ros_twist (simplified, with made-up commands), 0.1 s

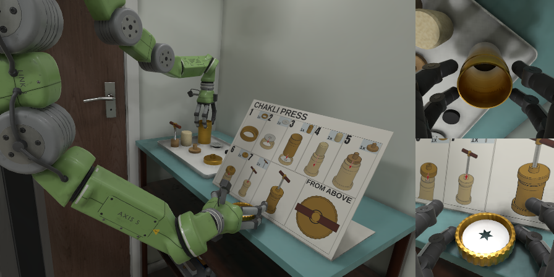R 462 -34 31, 70 69 -17, 70 -71 0, 92, tips 19 -54 147, 18 54 147, -18 42 147, -18 -42 148. L 476 566 96, 0 0 -100, 57 82 0, 60, tips 19 38 146, 18 -38 146, -18 -38 146, -18 38 147. Base. Camera 219 -666 411, 21 93 -29, 98 -20 5

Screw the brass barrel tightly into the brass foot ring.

right_twist: {linear: {x: 0.000, y: 0.000, z: 0.000}, angular: {x: 0.00, y: 0.00, z: 0.00}}
right_gripper: {position: 0.092}
right_thumb: {thumb_x: 0.000, thumb_y: 0.000, thumb_z: 0.000}
right_index: {index_x: 0.000, index_y: 0.000, index_z: 0.000}
right_middle: {middle_x: 0.000, middle_y: 0.000, middle_z: 0.000}
right_ring: {ring_x: 0.000, ring_y: 0.000, ring_z: 0.000}
left_twist: {linear: {x: 0.000, y: 0.000, z: 0.000}, angular: {x: 0.00, y: 0.00, z: 0.00}}
left_gripper: {position: 0.052}
left_thumb: {thumb_x: 0.000, thumb_y: -0.023, thumb_z: 0.000}
left_index: {index_x: 0.000, index_y: 0.020, index_z: 0.000}
left_middle: {middle_x: 0.000, middle_y: 0.020, middle_z: 0.000}
left_ring: {ring_x: 0.000, ring_y: -0.020, ring_z: 0.000}
cmd_vel: {linear: {x: 0.000, y: 0.000}, angular: {z: 0.00}}
